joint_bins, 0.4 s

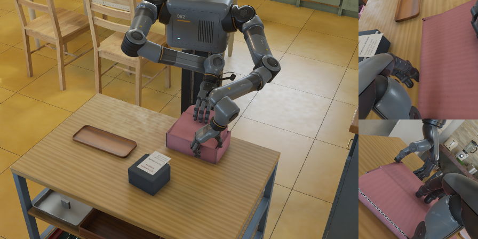R joints 83 19 -95 113 32 -97 119, 466 129 100, 22 -5 -98, 97 -5 22, 89, tips 17 -7 124, 28 98 125, 6 100 125, -17 100 121. L joints 58 40 -44 69 85 -84 -39, 640 174 77, -20 20 -96, -26 93 25, 71, tips 16 -2 123, 27 -89 125, 6 -90 125, -16 -90 121. Torso joints 684. Base. Camera 2045 381 1278, -78 -18 -60, -24 97 2

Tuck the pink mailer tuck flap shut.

128 129 130 126 130 130 126 237 128 128 127 128 129 128 128 128 128 128 128 128 128 128 128 127 128 128 128 181 128 127 129 128 128 128 128 129 128 128 132 128 128 128 128 128
